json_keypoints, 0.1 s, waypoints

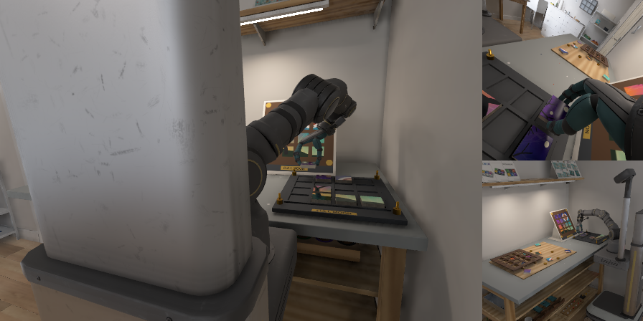R 492 -94 77, -28 0 -96, 0 100 0, 43, tips 12 10 104, 17 66 105, 3 66 105. Base. Camera -322 -172 273, 91 36 -22, 35 -93 -6
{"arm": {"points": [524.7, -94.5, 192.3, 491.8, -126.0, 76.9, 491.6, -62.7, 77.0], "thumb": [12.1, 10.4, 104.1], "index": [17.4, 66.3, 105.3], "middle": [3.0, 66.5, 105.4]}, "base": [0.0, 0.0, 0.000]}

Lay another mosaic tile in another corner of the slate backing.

{"arm": {"points": [525.9, -83.6, 157.3, 492.5, -107.6, 42.0, 493.2, -58.8, 42.0], "thumb": [12.1, 23.9, 102.5], "index": [17.4, 58.3, 104.3], "middle": [3.3, 60.9, 104.4]}, "base": [0.0, -0.3, 0.000]}
